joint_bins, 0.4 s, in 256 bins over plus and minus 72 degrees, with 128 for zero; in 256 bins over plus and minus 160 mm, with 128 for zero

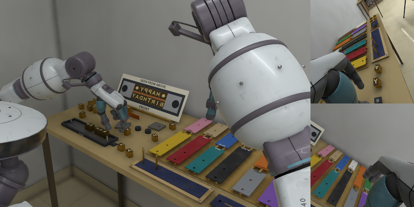R joints 163 62 -62 109 -88 110 -133, 650 -320 287, 0 0 -100, 100 0 0, 119, tips 21 -14 152, 30 130 154, 6 130 155. L joints 139 56 -63 120 104 -75 -4, 672 115 72, 9 -1 -100, -34 94 -4, 17, tips 21 -32 153, 23 -85 155, 8 -54 93. Torso joints 79. Base. Camera 25 -616 562, 71 59 -38, 64 -77 1

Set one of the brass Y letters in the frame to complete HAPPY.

128 128 128 128 128 128 128 255 128 128 128 128 128 128 128 128 128 124 119 128 119 141 123 107 37 128 128 128 128 128 128 128 128 128 128 128 128 128
